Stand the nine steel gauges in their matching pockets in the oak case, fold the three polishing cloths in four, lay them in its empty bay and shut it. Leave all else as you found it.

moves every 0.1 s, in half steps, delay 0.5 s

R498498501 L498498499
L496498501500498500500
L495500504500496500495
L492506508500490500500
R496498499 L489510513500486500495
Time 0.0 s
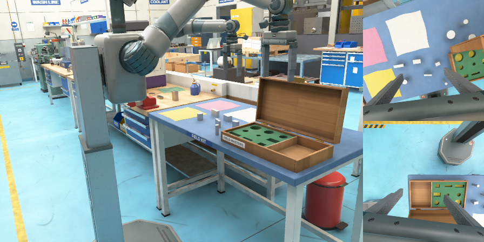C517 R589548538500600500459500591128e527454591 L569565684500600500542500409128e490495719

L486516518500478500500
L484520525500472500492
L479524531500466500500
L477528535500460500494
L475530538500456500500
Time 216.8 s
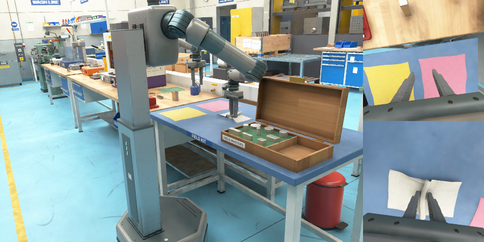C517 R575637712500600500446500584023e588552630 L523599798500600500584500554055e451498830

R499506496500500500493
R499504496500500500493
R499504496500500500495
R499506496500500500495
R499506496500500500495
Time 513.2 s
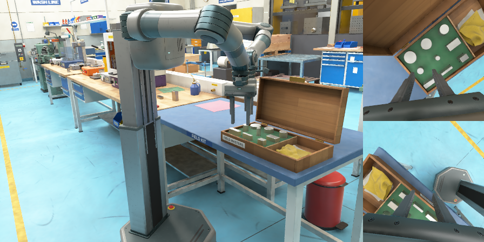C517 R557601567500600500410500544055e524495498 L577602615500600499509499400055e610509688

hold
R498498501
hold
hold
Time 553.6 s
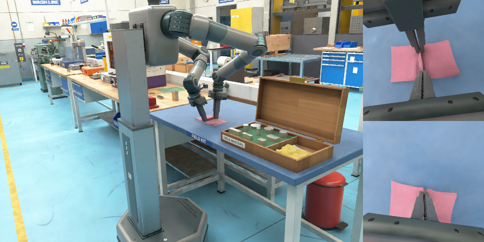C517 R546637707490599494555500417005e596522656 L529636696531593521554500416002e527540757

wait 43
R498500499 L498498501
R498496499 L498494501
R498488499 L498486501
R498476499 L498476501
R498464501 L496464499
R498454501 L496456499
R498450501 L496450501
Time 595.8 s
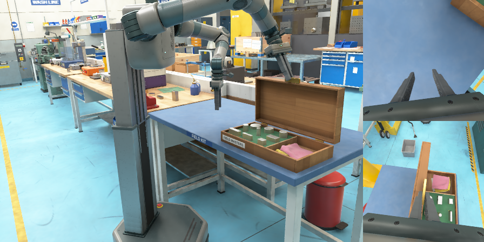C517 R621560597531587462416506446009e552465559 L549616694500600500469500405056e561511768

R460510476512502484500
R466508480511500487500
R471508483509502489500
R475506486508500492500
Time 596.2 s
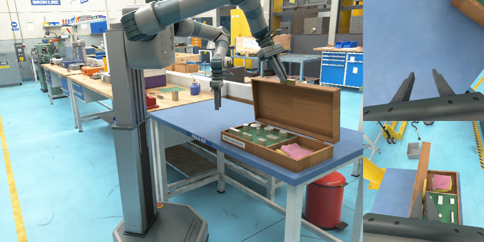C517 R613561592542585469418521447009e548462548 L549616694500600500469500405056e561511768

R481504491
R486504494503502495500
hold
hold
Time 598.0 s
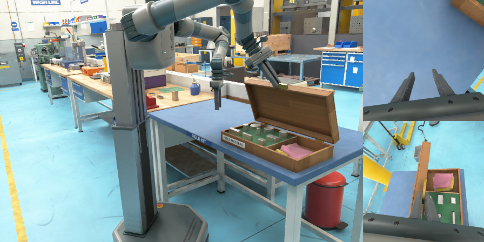C517 R605564586553581476422537450009e543463535 L549616694500600500469500405056e561511768

R463520479512500484500
R460524476514500482500
R458528474513500480500e476552444
R458530474515500479500e474558445
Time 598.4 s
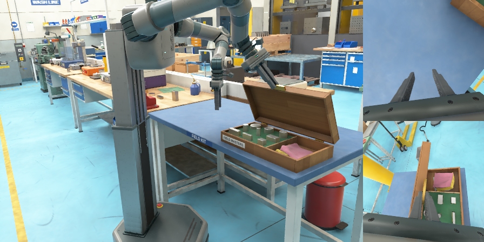C517 R601566584558579479424543451009e541466530 L549616694500600500469500405056e561511768

R458532476515500479500e466582437
R460534476515500479500e457598427
R461536478515500479500e454604430
R461536478515500479500e451600437 Le503496497
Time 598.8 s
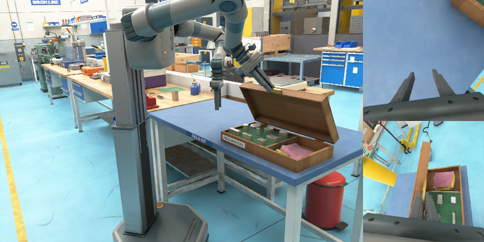C517 R596569581565574484429553454009e538472522 L549616694500600500469500405056e561511768

R463538479515500479500e444604439
R463540479515500479500e433612437
R466540480515500479500e431608444
R466542480515500479500e423608446
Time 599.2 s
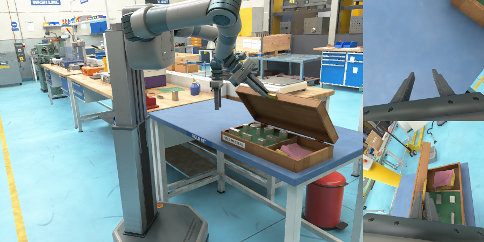C517 R590574577573567489435564459009e533485512 L549616694500600500469500405056e561511768

R468544482515500479500e418606452
R468544482515500479500
R471546483515500479500
R473546485515500479500
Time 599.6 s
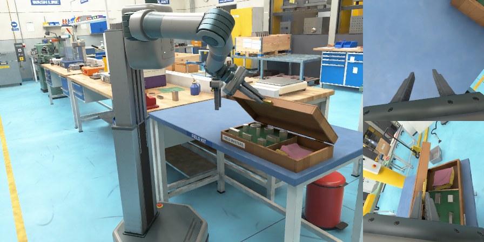C517 R584581573581558494444575464009e524501503 L548616694500600500469500405056e561511768

R473548487515500479500e428578478
R475548486515500479500e421582482
R476550488515500479500
R478550487515500477500
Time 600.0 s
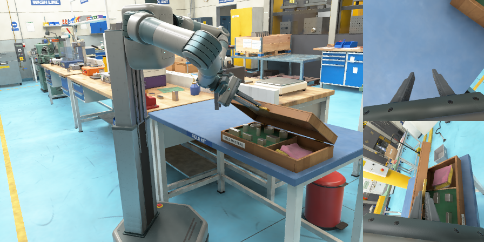C517 R580587571587550498452582469009e512517496 L548616693500600500469500405056e561511768

R480550489515500479500
R481550491515500479500
R483550492513500480500
R485550492513500480500
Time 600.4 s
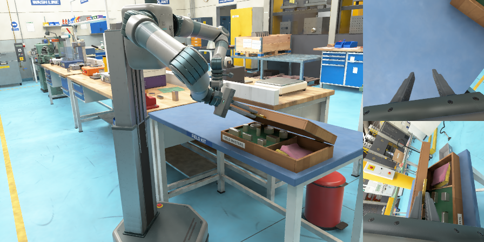C517 R576594568592539501462589476009e500529493 L548616693500600500469500405056e561511768

R486548494514500482500e480546516
R488544495512500482500
R491540496510500485500
R493536498509500487500
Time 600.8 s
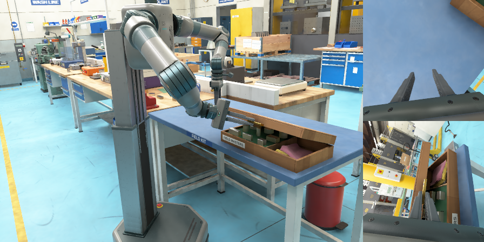C517 R573602566596528503473595483009e492538494 L548616693500600500469500405056e562511768

R493530498507500488500
R494526500508500490500
R496520501506500492500
R496516501504500493500
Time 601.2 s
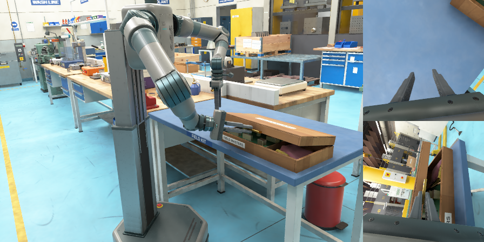C517 R571610565598517505484598490009e489546496 L549616693500600500469500405056e562511768

R498512501
hold
hold
R499500502
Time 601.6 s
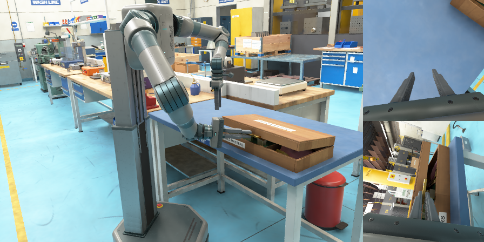C517 R570614565599511506489599493009e487551499 L549616693500600500469500405056e562511768

R499500502500500500500
hold
hold
hold
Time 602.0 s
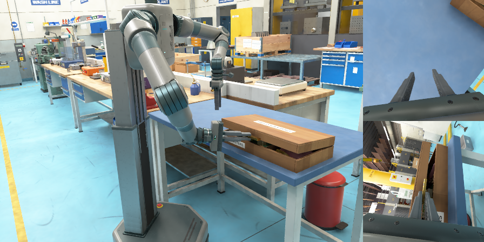C517 R570616565599509506491599494009e487552500 L549616693500600500469500405056e562511768

hold
R499500502502500499500
R498504501501500498500
R498508501503500497500
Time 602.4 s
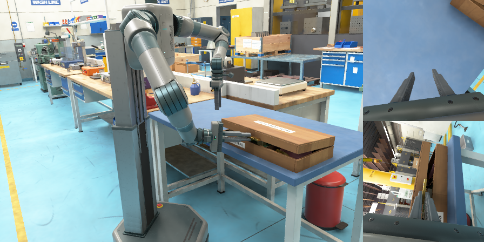C517 R570616564599509506491599495009e487553500 L549616693500600500469500405056e562511768

R496508501503500495500
R496510501503500495500
R496510501503500495500
R496510501503500495500e507508511
R496510501503500495500
R496510501
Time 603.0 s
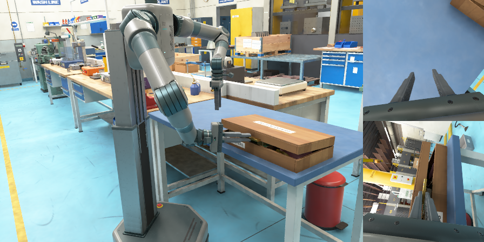C517 R570617564600507506493600496009e487554501 L549616694500600500469500405056e561511768

R496510501503500495500
R496508501
R496508501503500497500
R496506501501500498500
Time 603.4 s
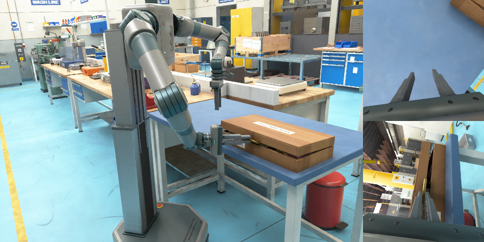C517 R570619564600505506496600497009e487556503 L549616693500600500469500405056e561511768

R496506501501500498500
R498504501501500498500
R498504501501500498500
R498504501
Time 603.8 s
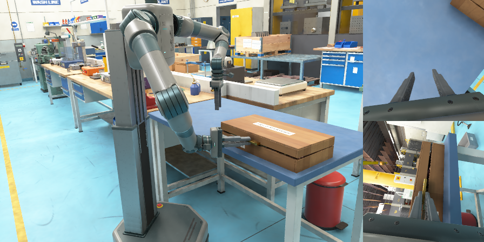C517 R570621564600502506498600499009e487558504 L549616694500600500469500405056e561511768

hold
R498502501501500498500
R498504501
hold
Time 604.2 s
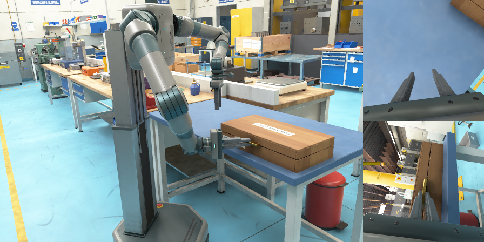C517 R570622564600500506500600500009e487559506 L549616694500600500469500405056e561511768

R498506501
R498498501
hold
hold
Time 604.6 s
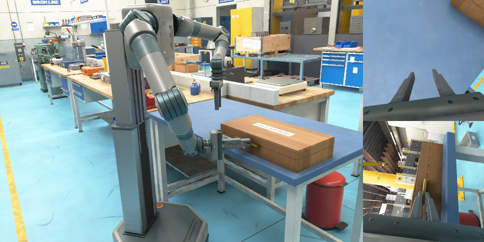C517 R570622564600499506501600500009e487560506 L548616694500600500469500405056e562511768

hold
hold
hold
R498498501502500499523
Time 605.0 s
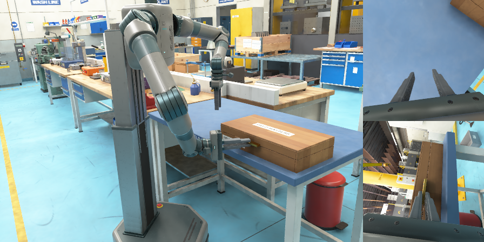C517 R570622564600499506501600501009e487560506 L548616694500600500469500405056e562511768

hold
R498498499
R498498499499500498500
hold
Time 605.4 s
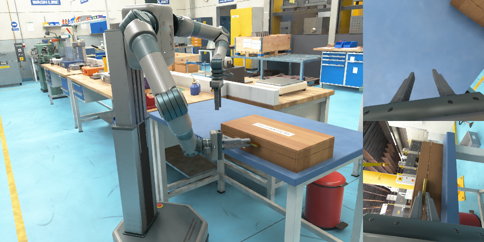C517 R570622564600499506501600500009e487560506 L549616694500600500469500405056e562511768

hold
hold
hold
hold
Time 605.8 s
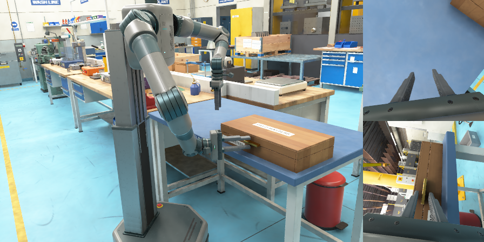C517 R569622564600499506501600501032e487560506 L549616694500600500469500405056e562511768

hold
hold
R500500500
hold
hold
R498498501
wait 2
R493498498
R489498497
R479498493
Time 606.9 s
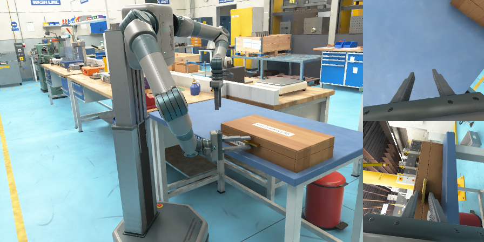C517 R570623564600499506501600501032e487560506 L549616694500600500469500405056e561511768

R471498491500500500503
R459498486
R450498483500500500506
R440494479499500502500
R434490479497500505520e467480470
R433480475494500510500
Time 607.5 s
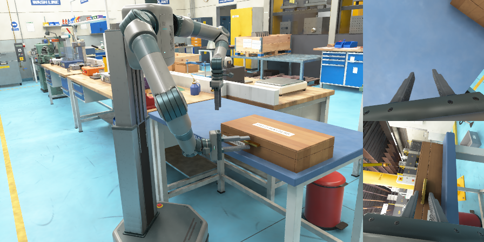C517 R568622564600499506501600501032e485560506 L549616694500600500469500405056e561511768

R435470476490500515520e453456451
R444462476486500518500
R452458476485500521519
R457456479485498523500e448440448
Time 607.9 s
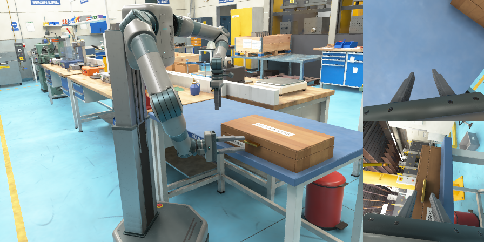C517 R561622561600499506501600500055e480558502 L549616694500600500469500405056e561511768

R459458480485498523515e441442450
R462460483487498520500e445446457
R467462484488500518509
R472468487490500515500
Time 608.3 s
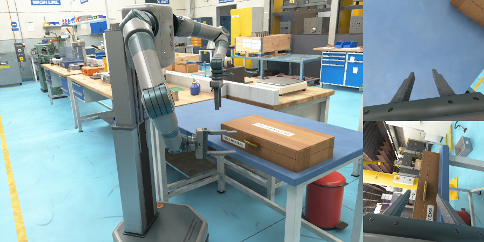C517 R551618558600508505492600495095e473551494 L549616694500600500469500405056e562511768

R476474490491500513503
R481480493494500510500
R486486495496500507500
hold
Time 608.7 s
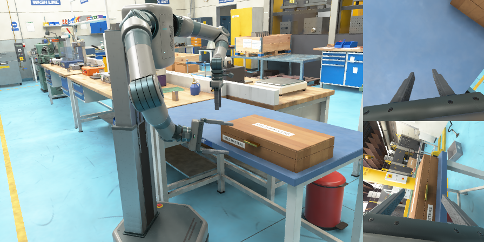C517 R544611554597522505479597487125e465543487 L549616693500600500469500405056e562511768

R496494499
hold
hold
hold
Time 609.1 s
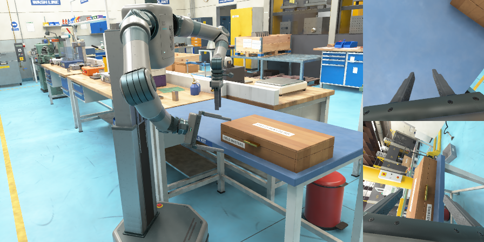C517 R542608553596528504473595483128e462538484 L549616694500600500469500405056e562511768

hold
hold
hold
hold
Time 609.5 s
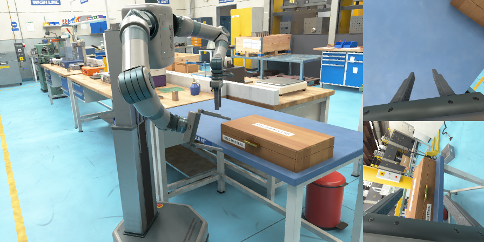C517 R541607552596529503472594483128e461537484 L549616693500600500469500405056e562511768

hold
hold
hold
hold
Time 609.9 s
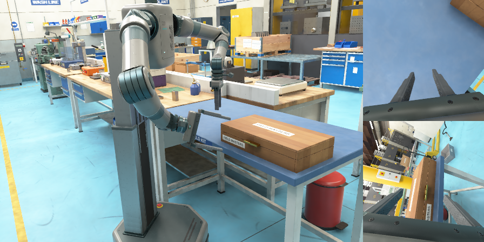C517 R541607552596529503472594483128e461537484 L549616693500600500469500405056e562511768

hold
hold
hold
hold
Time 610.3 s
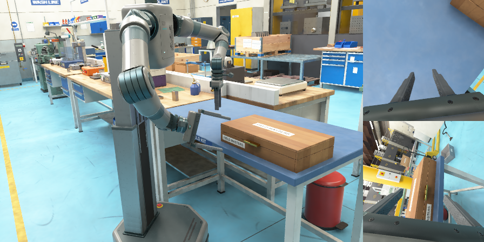C517 R541607552596529503472594483128e461537484 L549616693500600500469500405056e562511768

done
